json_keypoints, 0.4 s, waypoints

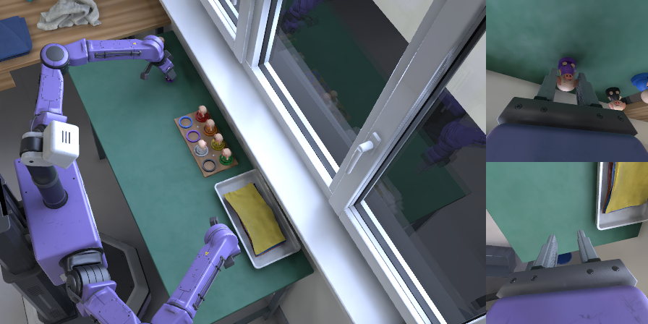R 469 -289 872, 14 2 -99, 99 10 14, 40. L 563 545 786, 35 14 -93, -36 93 0, 39. Base. Camera 167 -734 2410, 28 42 -86, 92 -38 11
{"right": {"points": [452.6, -290.9, 991.2, 439.6, -291.6, 868.2, 498.6, -285.7, 876.5]}, "left": {"points": [520.9, 528.6, 896.9, 552.6, 572.3, 785.8, 573.5, 517.5, 785.6]}, "base": [0.0, 0.0, 0.000]}

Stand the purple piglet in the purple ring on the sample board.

{"left": {"points": [515.6, 518.3, 915.8, 548.4, 560.0, 804.7, 567.4, 508.5, 804.6]}}
